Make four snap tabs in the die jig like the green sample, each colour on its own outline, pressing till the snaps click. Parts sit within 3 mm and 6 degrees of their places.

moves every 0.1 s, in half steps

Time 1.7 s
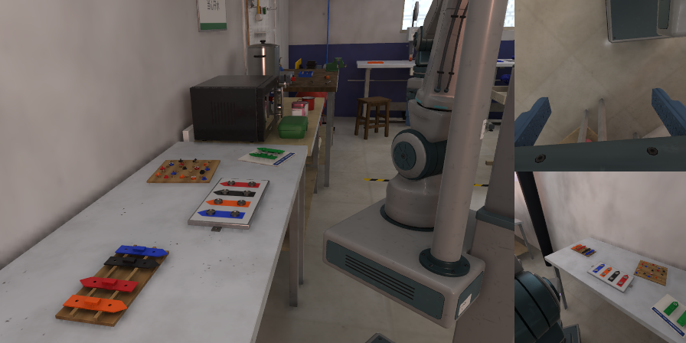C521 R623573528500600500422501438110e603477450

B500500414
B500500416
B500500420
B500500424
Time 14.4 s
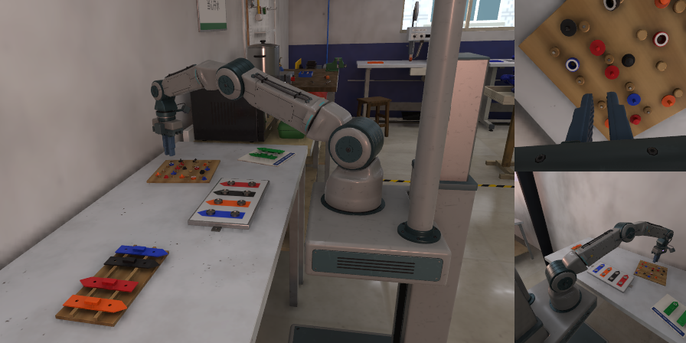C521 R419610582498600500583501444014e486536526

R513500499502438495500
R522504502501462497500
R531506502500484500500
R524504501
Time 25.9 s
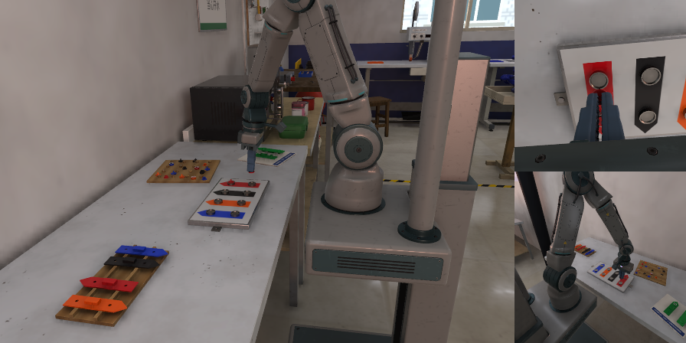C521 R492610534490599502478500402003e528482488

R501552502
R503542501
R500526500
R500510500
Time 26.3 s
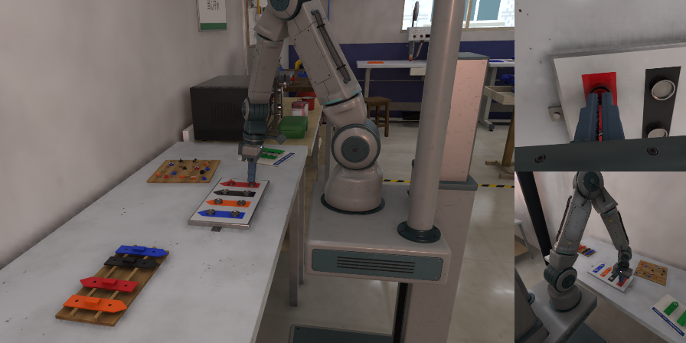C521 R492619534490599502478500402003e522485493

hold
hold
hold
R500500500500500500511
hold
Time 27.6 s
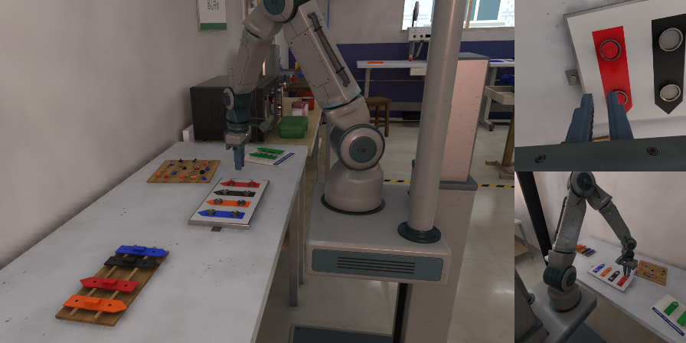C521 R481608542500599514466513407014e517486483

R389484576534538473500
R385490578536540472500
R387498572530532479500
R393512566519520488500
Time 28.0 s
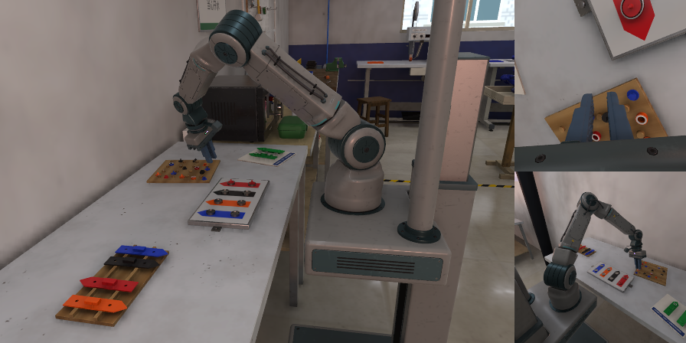C521 R460607555521592532451538422014e489508473

R414520553508510494500e434586529
R439522536e459560527
R465516519
R487506510
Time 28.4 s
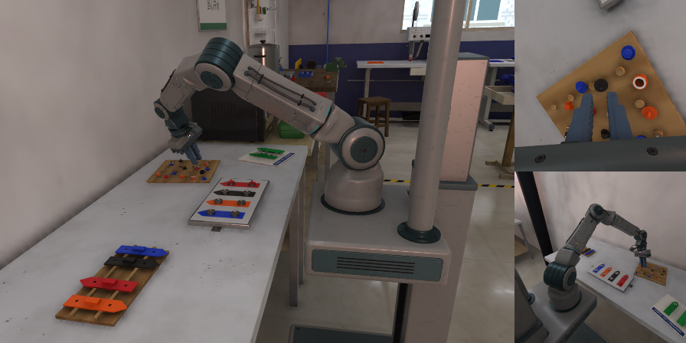C521 R445611564525590534448543426014e479522479

hold
hold
hold
R504516505501500502500
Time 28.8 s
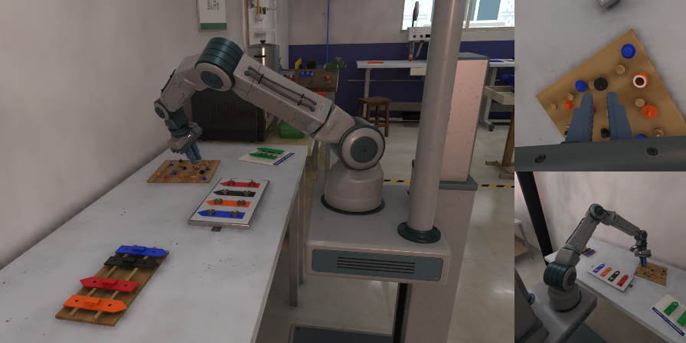C521 R445611564525591534448542426014e479522479

R509532511502500504500
R511542517502498504500
R511542517
R509532511501500502500
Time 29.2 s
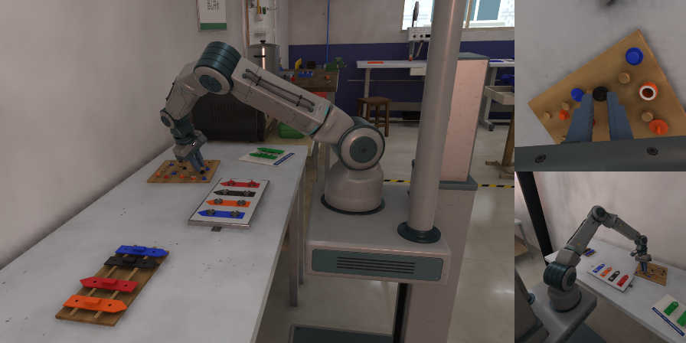C521 R448620567523591535448542426014e477524481

R505522507
R502510504
hold
hold
R500498500500500500486
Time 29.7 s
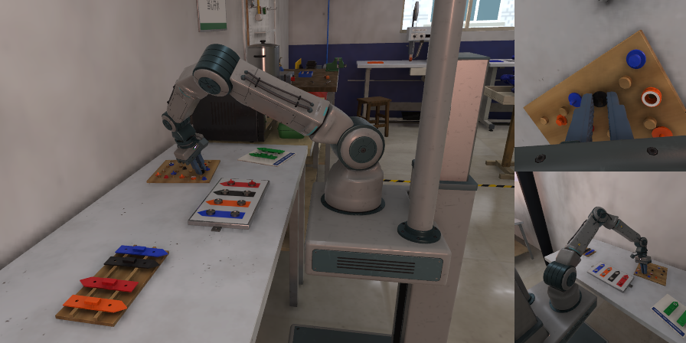C521 R448622568522591535447542426014e477526482

hold
hold
hold
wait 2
R499482498
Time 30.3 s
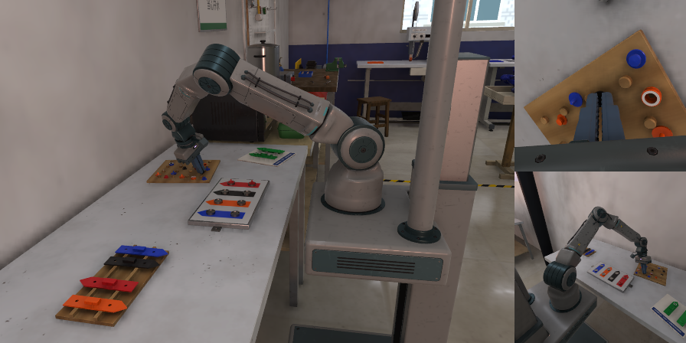C521 R448622568522591535447542426003e477525482

R499462492498498501500
R508446466491492504500
R523444441482482508500
R543456411470472512500
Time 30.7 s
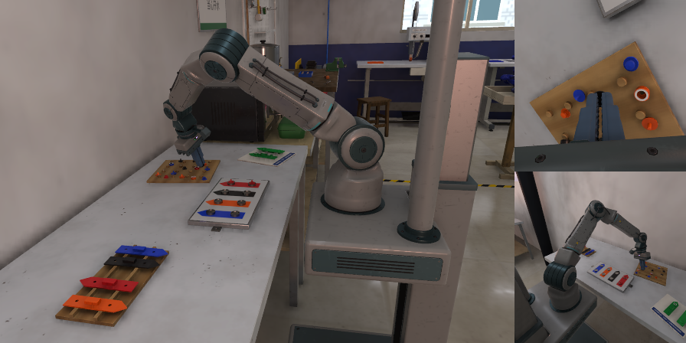C521 R450612561518594531451535420003e484514480

R557470390463464515500e601390499
R563480379459460515500e610398509
R564484376459462515500e608414516
R562490388470474510500
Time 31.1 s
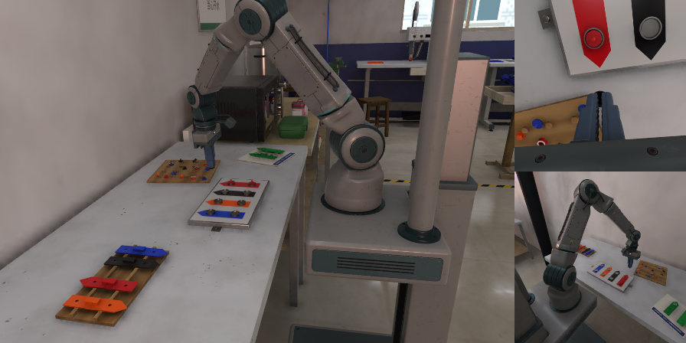C521 R462607537502600507473507404003e506493481

R556498404485488506500
R542502429494496500500
R527502454
R514502481
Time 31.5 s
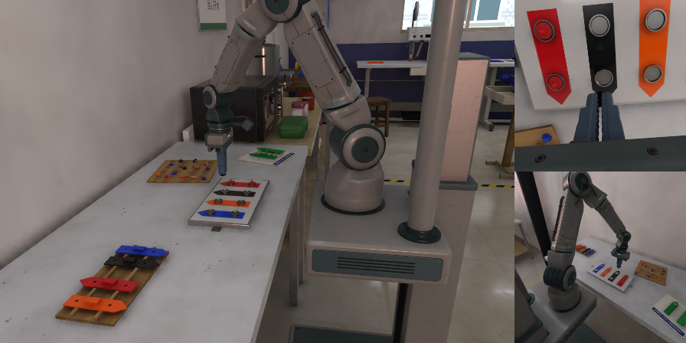C521 R471606522499600500478500402003e518486478

hold
R500500500
hold
R500502500
R500518500501500502500
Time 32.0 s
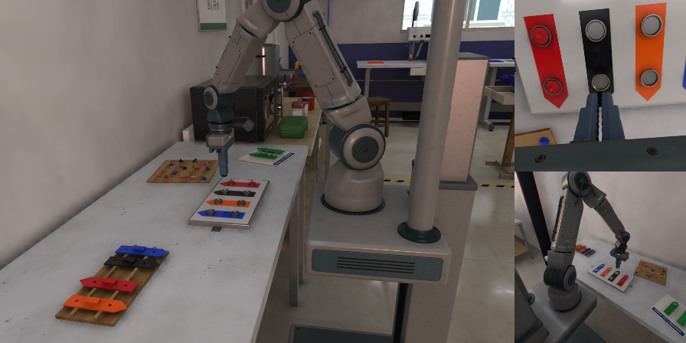C521 R472607521500600500478500402003e518486478

R499534498502500504500
R499548498
R500552500501500502500
R500542500501500502500
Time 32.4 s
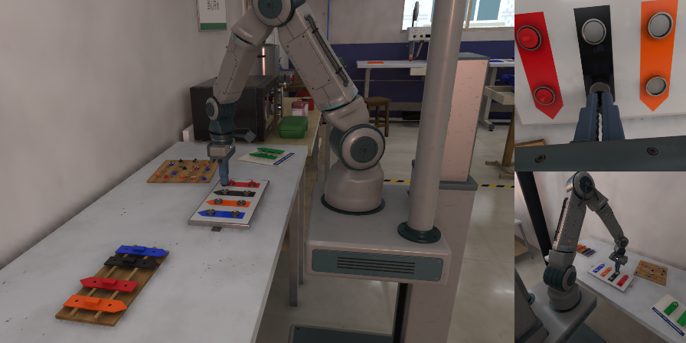C521 R472616521498600500478500402003e512489480

R500526500
R500512500
R500504500
hold
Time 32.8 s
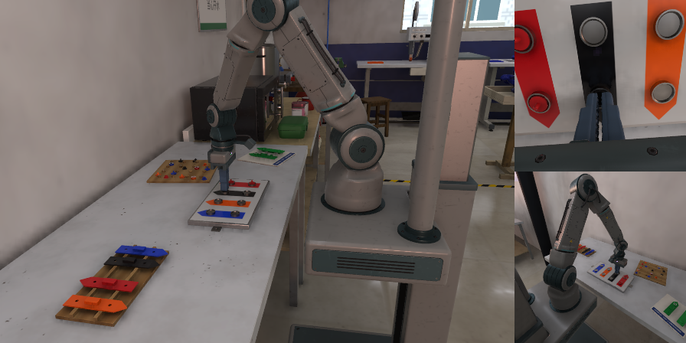C521 R472619521497600501478500402003e510491481

hold
R500500500500500500511
hold
hold
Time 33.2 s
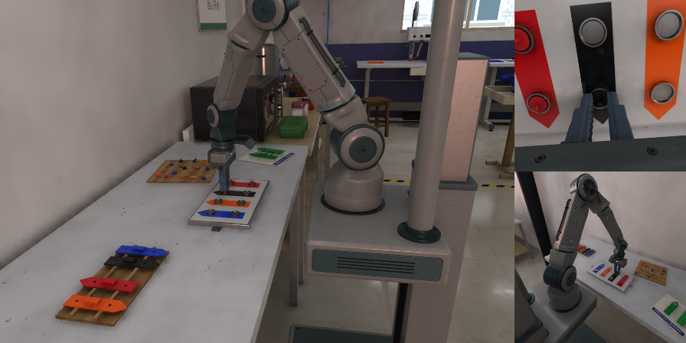C521 R472619521497600501478500402014e510491481

hold
R500490500
R500472500
R492456516501500502500
R476452542502502504500
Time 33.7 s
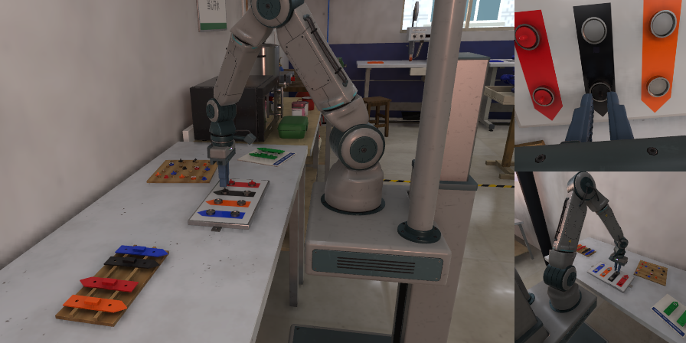C521 R471614522497600501478500402014e513489480

R455462575500504506500
R441480598500506506500
R433492612503506507500e445538546
R432496614504506509500e444544549
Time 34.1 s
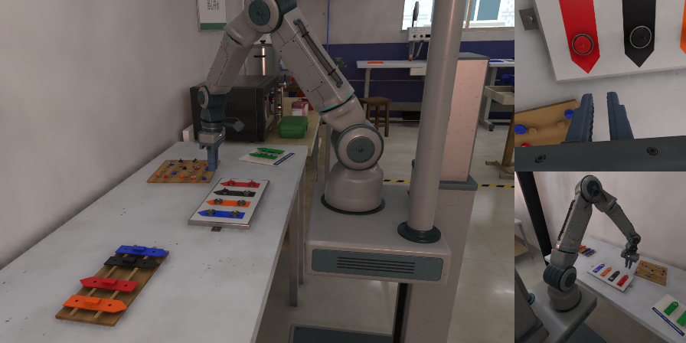C521 R460609540493600502475500403014e507493487

R433494616504506509500
R433494616504506509500
R431496617504506509500
R431496615502506510500
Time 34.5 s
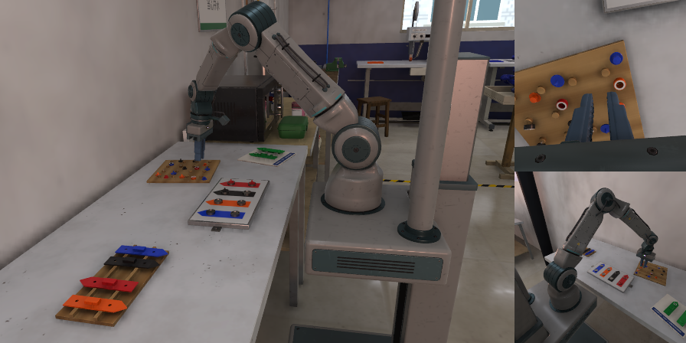C521 R446608564487599504471500404014e497504500

R431496617502506510500
R431498617504508509500
R435504609504506509500
R440514600
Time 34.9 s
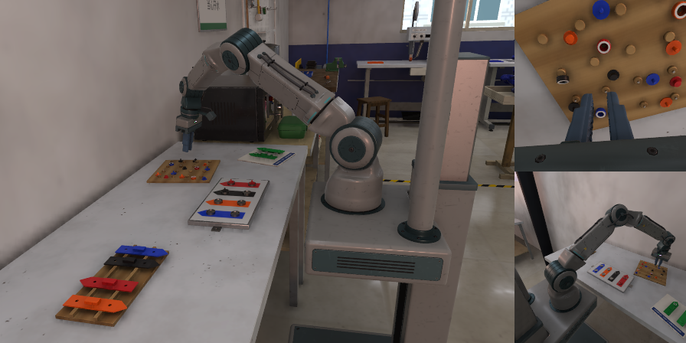C521 R432608588481598506466500406014e490520516

R454516582
R467516557
R482508529
R491504510
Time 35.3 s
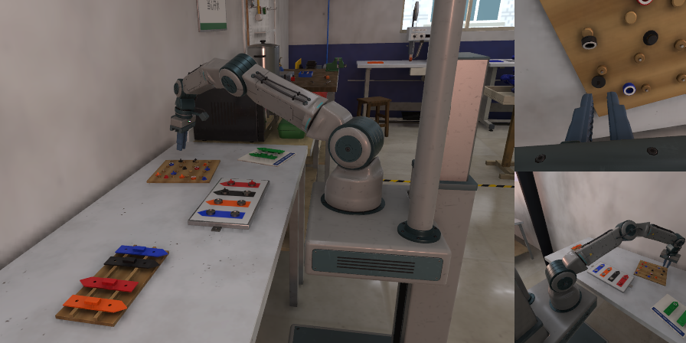C521 R425611601481598507466500406014e488535528

hold
hold
hold
hold
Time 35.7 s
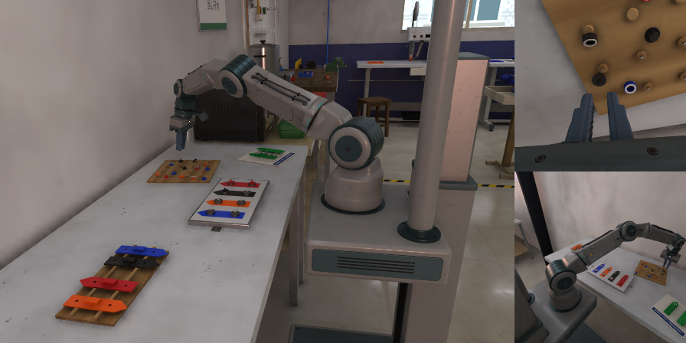C521 R424611601480598507466500406014e488535528

R496516502
R495532504
R493546505
R493546503
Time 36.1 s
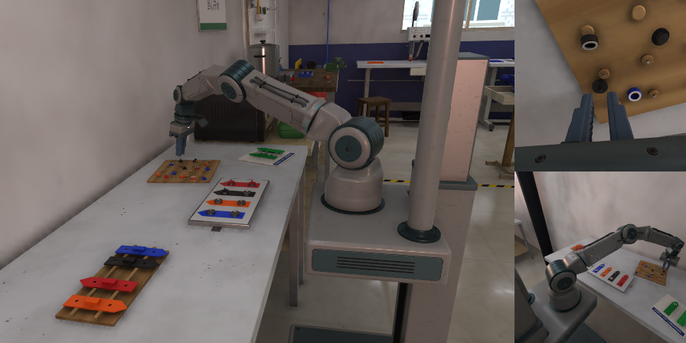C521 R423618602480598507466500406014e488539530

R493536503
R494522502
R498508501
hold
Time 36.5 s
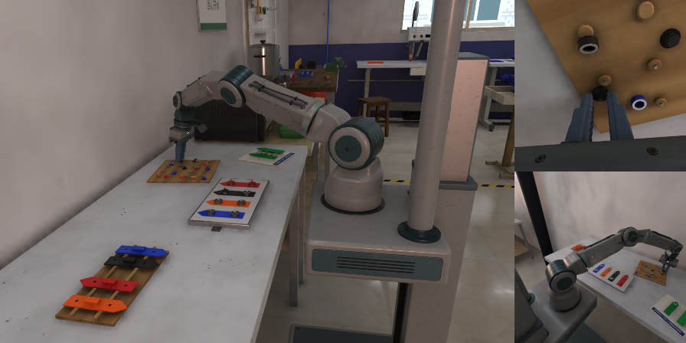C521 R422622602480598507466500406014e487542531

hold
hold
R500500500500500500486
hold
hold
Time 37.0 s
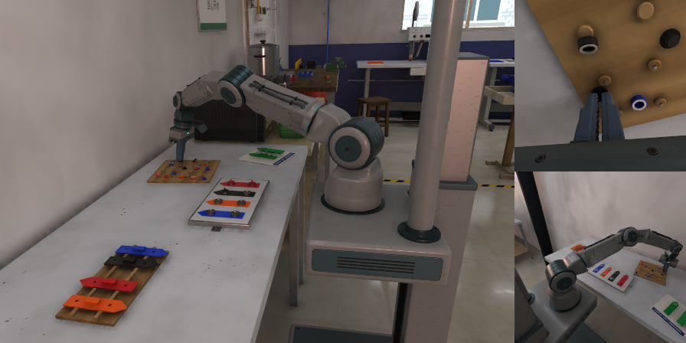C521 R422622602480598507466500406003e487542531

hold
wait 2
R500482500e497496493
R502462495
R518446475500492500500
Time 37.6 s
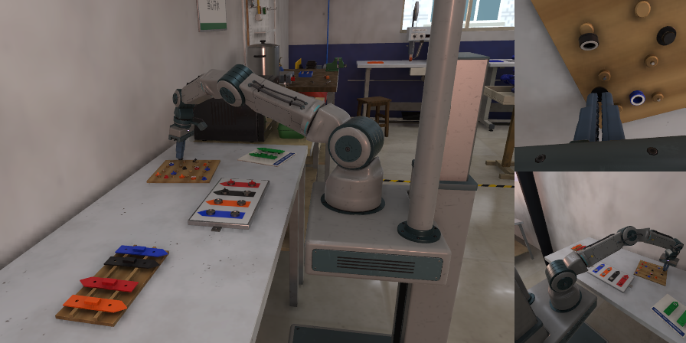C521 R422618602480598507466500406003e487541530

R539444452500484500500
R559458424500476500500
R574478400500470500500
R581490391499466498500
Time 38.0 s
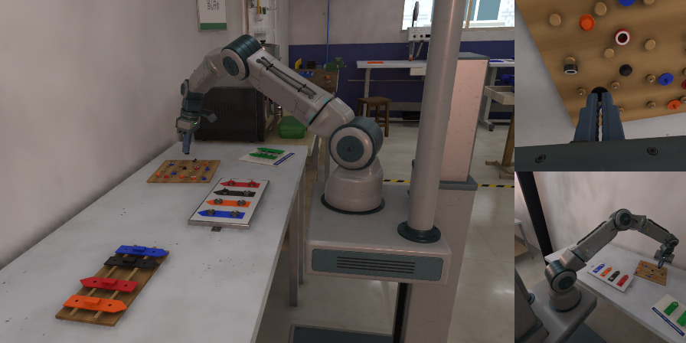C521 R433610587478598504481500402003e492518518

R583492390499466498500
R583492392499466498500
R583492390499464498500
R583490392499464498500e566432451
